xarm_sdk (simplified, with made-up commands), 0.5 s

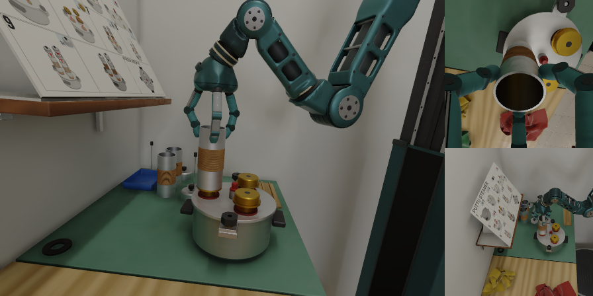R 459 62 256, 0 0 -100, -94 34 0, 54, tips 0 -35 152, 32 18 152, -31 18 153. Base. Camera 422 568 341, 2 -97 -22, -100 -4 7
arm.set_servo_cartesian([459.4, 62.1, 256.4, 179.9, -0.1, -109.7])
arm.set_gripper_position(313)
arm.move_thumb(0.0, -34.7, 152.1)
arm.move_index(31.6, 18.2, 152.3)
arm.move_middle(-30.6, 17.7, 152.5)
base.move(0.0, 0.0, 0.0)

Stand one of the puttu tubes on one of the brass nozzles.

arm.set_servo_cartesian([459.7, 62.2, 256.3, 179.9, -0.1, -109.7])
arm.set_gripper_position(409)
arm.move_thumb(0.0, -43.4, 152.1)
arm.move_index(39.9, 22.6, 152.4)
arm.move_middle(-37.5, 21.7, 152.6)
